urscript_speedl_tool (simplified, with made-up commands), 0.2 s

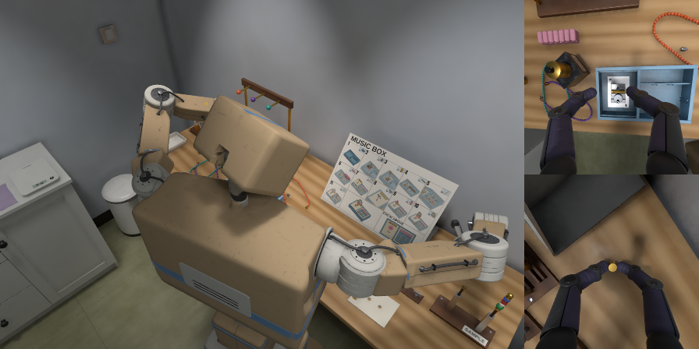R 599 1040 668, -3 94 35, 100 0 9, 10, tips 0 -12 147, 0 15 147. L -118 916 1059, 14 95 29, 71 11 -69, 44, tips 0 30 146, 0 -30 146. Base. Camera 1069, -3 69 73, 100 4 0

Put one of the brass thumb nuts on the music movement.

right: speedl(in_tool([0.000, 0.000, 0.000, 0.00, 0.00, 0.00]), a=5)
right: rq_move(255)
right: set_thumb([0.000, 0.050, -0.022])
right: set_index([0.000, -0.069, -0.036])
left: speedl(in_tool([0.000, 0.000, 0.000, 0.00, 0.00, 0.00]), a=5)
left: rq_move(167)
left: set_thumb([0.000, 0.000, 0.000])
left: set_index([0.000, 0.000, 0.000])
set_base([0.000, 0.000, 0.00])
